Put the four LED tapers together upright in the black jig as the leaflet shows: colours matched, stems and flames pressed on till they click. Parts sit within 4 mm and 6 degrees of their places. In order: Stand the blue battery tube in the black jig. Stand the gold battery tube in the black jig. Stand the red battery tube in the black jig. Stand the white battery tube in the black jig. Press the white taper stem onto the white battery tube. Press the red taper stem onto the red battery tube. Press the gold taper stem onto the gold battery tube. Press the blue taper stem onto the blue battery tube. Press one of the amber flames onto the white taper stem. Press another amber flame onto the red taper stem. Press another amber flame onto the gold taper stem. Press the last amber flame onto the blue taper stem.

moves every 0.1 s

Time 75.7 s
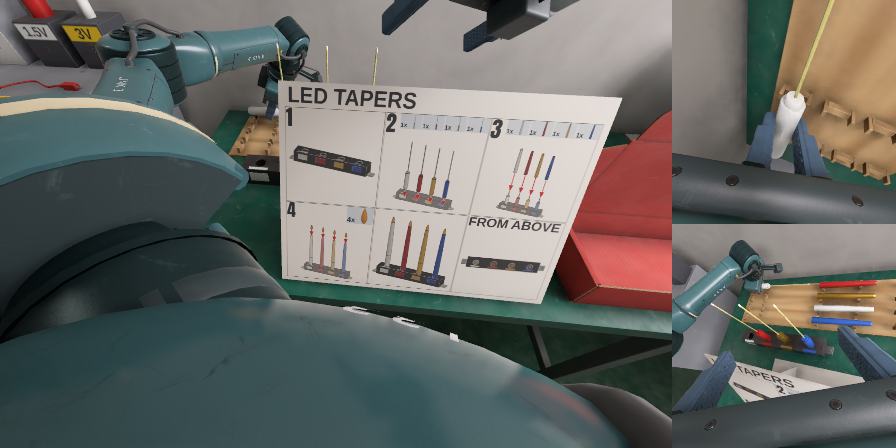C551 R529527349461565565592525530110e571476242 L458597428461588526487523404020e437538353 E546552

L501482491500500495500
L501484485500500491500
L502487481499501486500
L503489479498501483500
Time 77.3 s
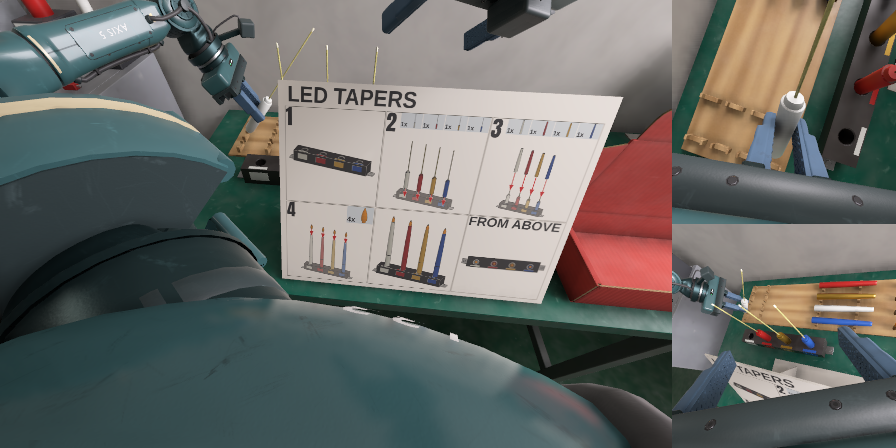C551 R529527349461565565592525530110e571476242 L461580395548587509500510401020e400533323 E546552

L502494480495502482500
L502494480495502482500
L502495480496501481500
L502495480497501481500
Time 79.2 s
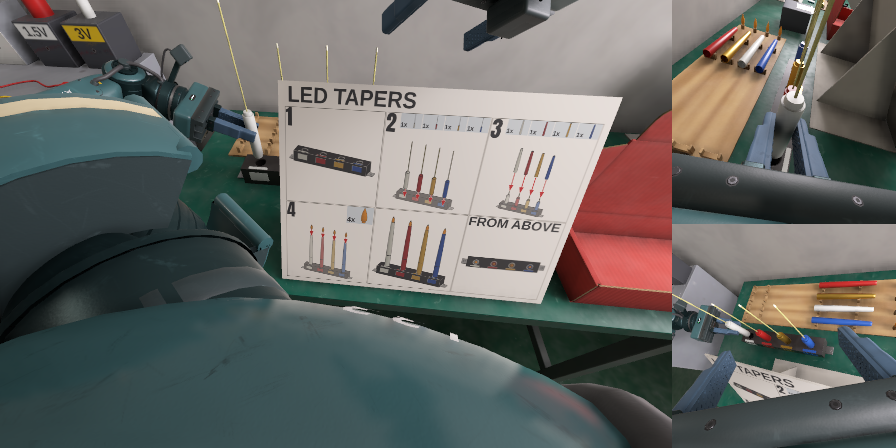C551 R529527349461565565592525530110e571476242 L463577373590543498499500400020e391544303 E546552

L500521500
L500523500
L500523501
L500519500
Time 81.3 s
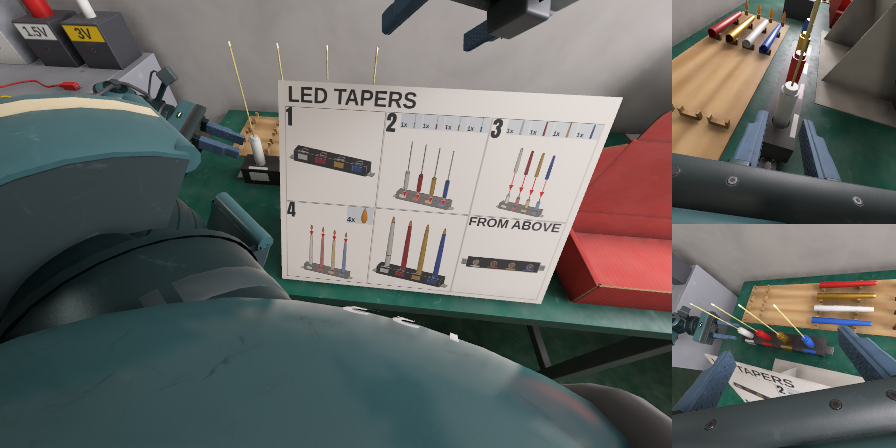C551 R529527349461565565592525530110e571476242 L452583374591542499499500400035e391544302 E546552

L494488500
L497494500
hold
hold
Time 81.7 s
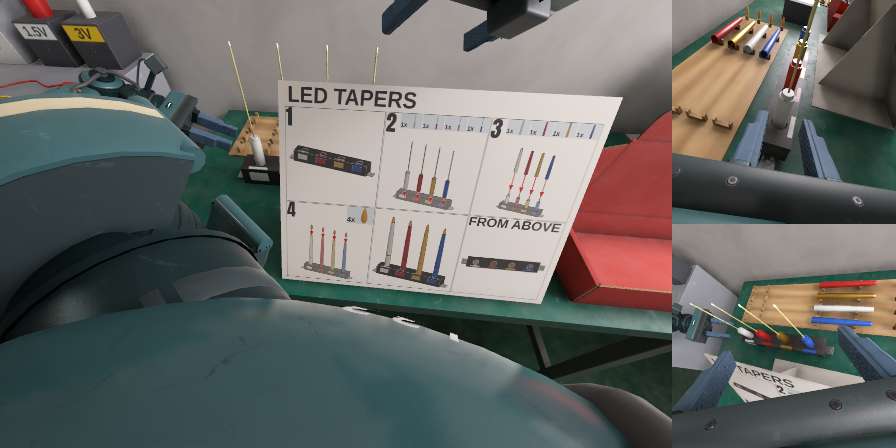C551 R529527349461565565592525530110e571476242 L451580374591542499499500400035e391543301 E546552

hold
R500498500 L500499500
R500494500e500494500 L500494500e500498500
R500488500e500487500 L500488500e500491500
R500482500e500481500 L501482500e500483500
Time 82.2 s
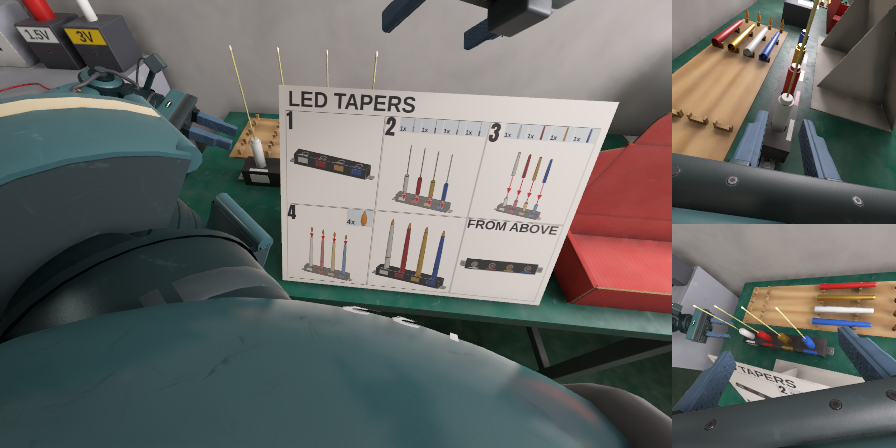C551 R529527349461565565592525530110e571476242 L451580374591542499498500400035e391544301 E546552

R500477500e500478499 L500477500e500478500
R500472500e499476499 L500472500e500476500
R500474500e500477499 L500474500e500476500
R500476500e500478499 L500476500e500477500
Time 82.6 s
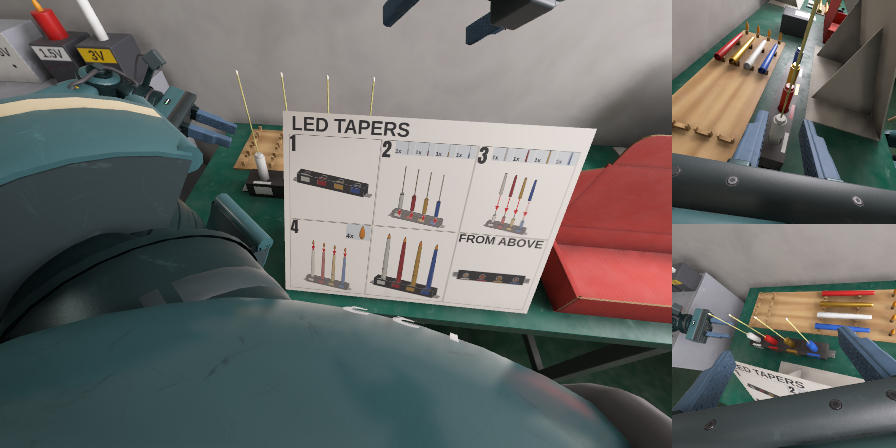C551 R529525349461565565592525530110e571476241 L451578374591542499499500400035e391544301 E546552

R500480500e500479500 L500480500e500479500
R500479500e500479500 L500480499e500479500
R500480500e500479500 L500480500e500479500
R500479500e500479500 L500479500e500479500
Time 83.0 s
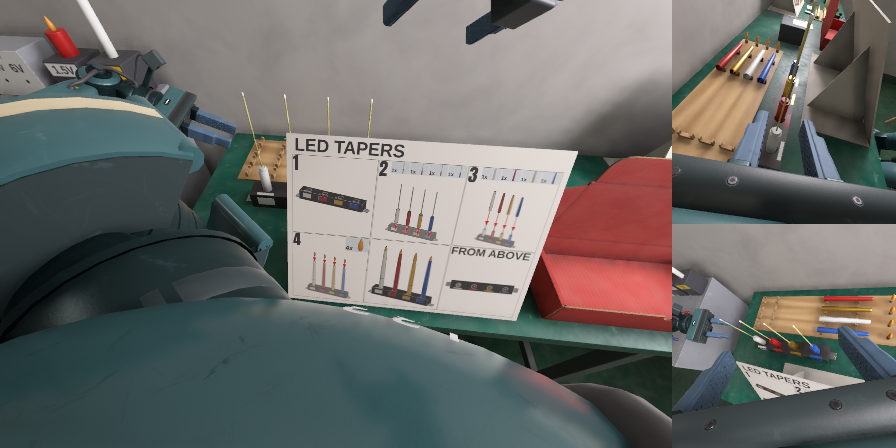C551 R529525349461565565592525530110e571476241 L451578373591542499499500400035e391544301 E546552

R500480500e500479500 L500479500e500480501
R500479500e500479500 L500478500e500479500
R500479500e500479500 L500479500e500479500
R500480500e500479500 L500480500e500479501
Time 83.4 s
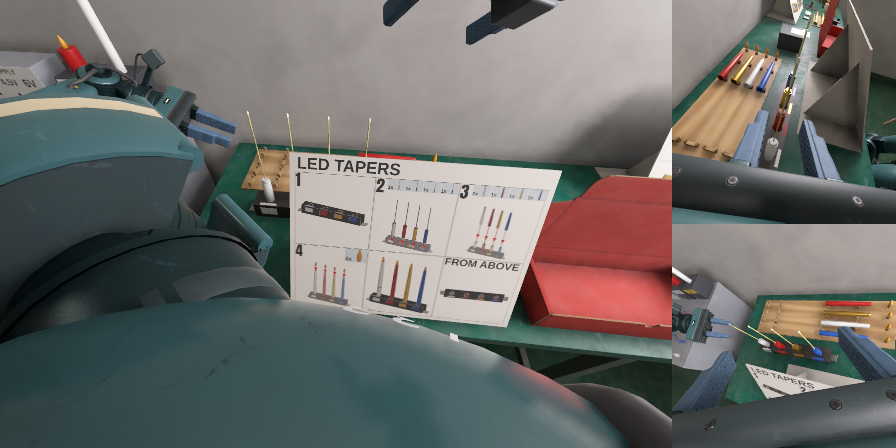C551 R529525349461565565592525530110e571475241 L451578374591542499499500400035e391543301 E546552

R500479500e500479500 L500480500e500479501
R500481500e501480500 L500481500e500480501
R500486500e501481501 L500486500e501481501
R500493500e501488501 L500493500
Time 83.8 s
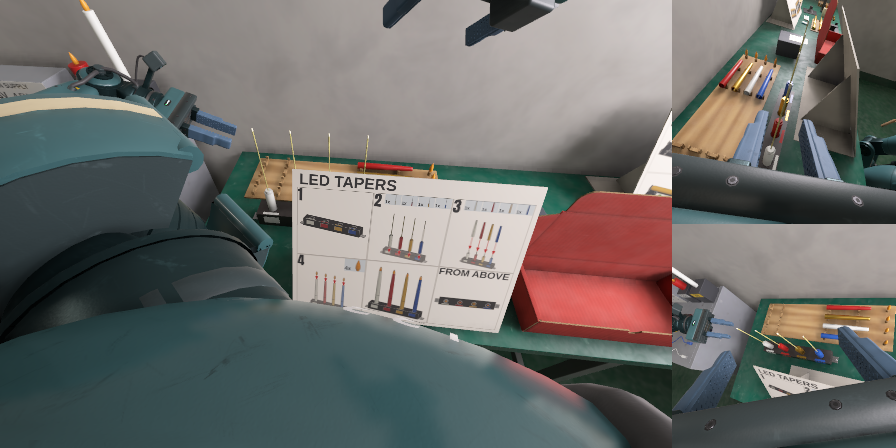C551 R529526349461565565592525530110e571476242 L451579374591542499499500400035e391544301 E546552

hold
hold
L500499500
hold
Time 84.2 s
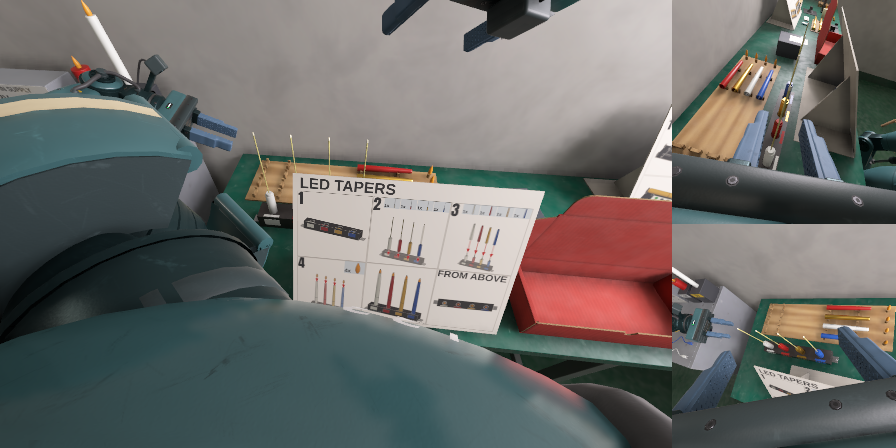C551 R529527349461565565592525530110e571476242 L451580374591542499499500400035e391544301 E546552

hold
B500500502
B500499507
B500498513
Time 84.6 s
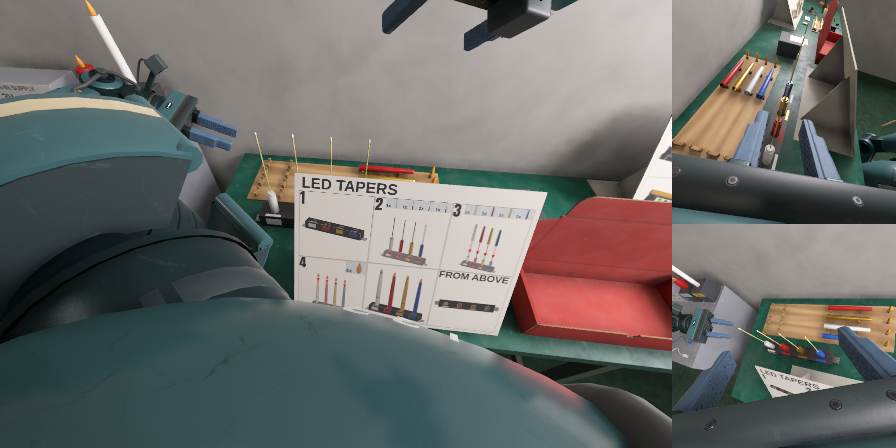C551 R529527349461565565592525530110e571476241 L451580373591542499499500400035e391544302 E546552

B500496520
B499496527
B499495534
B500494540
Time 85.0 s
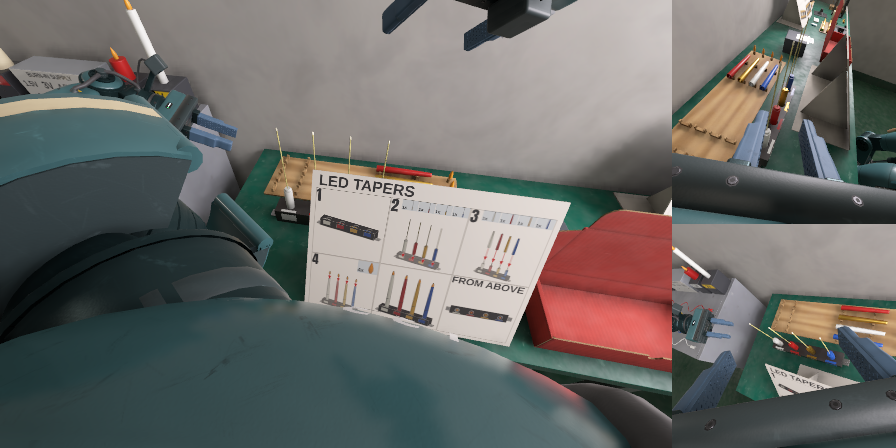C551 R529527349461565565592525530110e571476241 L451580373591542499499500400035e392544303 E546552

B500493546
B500492552
B500491557
B500490562
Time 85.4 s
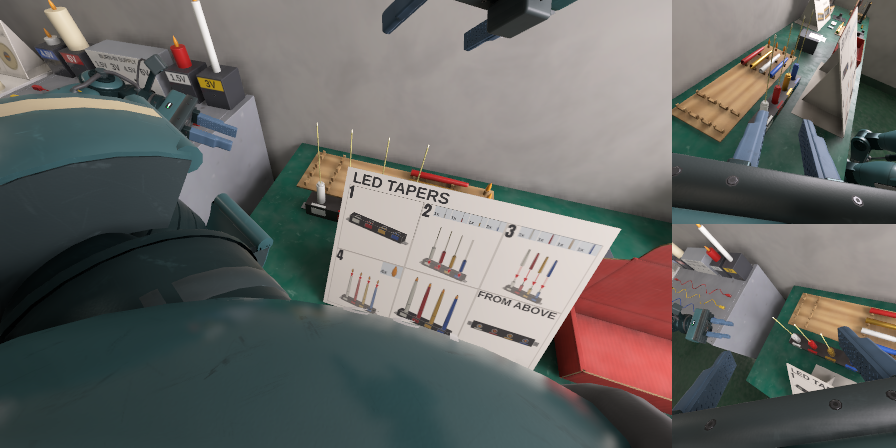C551 R529527349461565565592525530110e571476242 L451580373591542499499500400035e391544301 E546552

B500490567
B500489572
B501488576
B501488579
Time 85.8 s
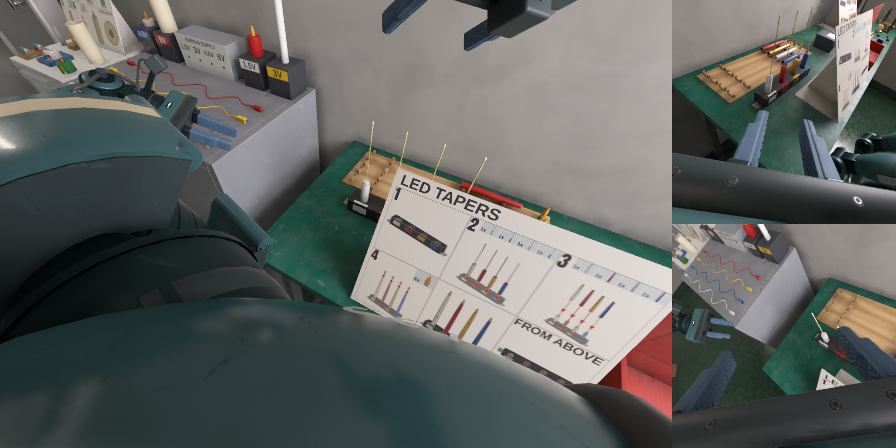C551 R529527349461565565592525530110e571476240 L451580374591542499499500400035e392544304 E546552

B500488581
B500487583
B500487586
B500487587
